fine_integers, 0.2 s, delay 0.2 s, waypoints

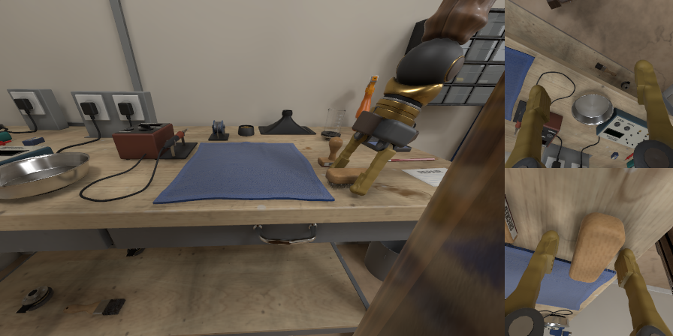R 206 -428 22, 25 25 -94, -71 70 0, 69. L 429 42 237, 0 0 -100, 0 100 0, 100. Camera 150 -68 193, 60 -66 -45, -74 -67 1
20597,-42805,2183,-10804,25899,1919,6897,42877,4164,23727,-14,-31404,-74,10000

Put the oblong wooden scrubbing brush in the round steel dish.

20752,-42669,2183,-10798,25889,1904,2897,42839,4165,23708,-18,-31413,-88,10000
